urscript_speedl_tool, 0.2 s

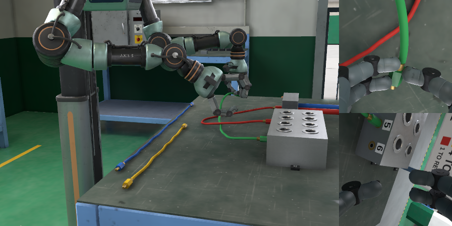R 197 259 1118, 82 57 0, 56 -80 22, 29, tips 0 -24 129, 12 22 131, -12 23 131. L 273 343 1656, 0 100 0, -63 1 78, 6, tips 0 16 131, 12 -3 132, -12 -11 130. Base. Camera 1256, -1 24 97, 100 2 0

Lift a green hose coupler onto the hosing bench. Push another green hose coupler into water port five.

speedl(in_tool([0.013, 0.008, 0.003, 0.01, -0.01, -0.01]), a=5) # right
rq_move(197) # right
set_thumb([0.000, 0.000, 0.000]) # right
set_index([0.000, 0.000, 0.000]) # right
set_middle([0.000, 0.000, 0.000]) # right
speedl(in_tool([-0.012, 0.007, 0.005, 0.01, 0.01, 0.00]), a=5) # left
rq_move(255) # left
set_thumb([0.000, 0.000, 0.000]) # left
set_index([0.000, 0.000, 0.000]) # left
set_middle([0.000, 0.000, 0.000]) # left
set_base([-0.036, -0.100, -0.21])
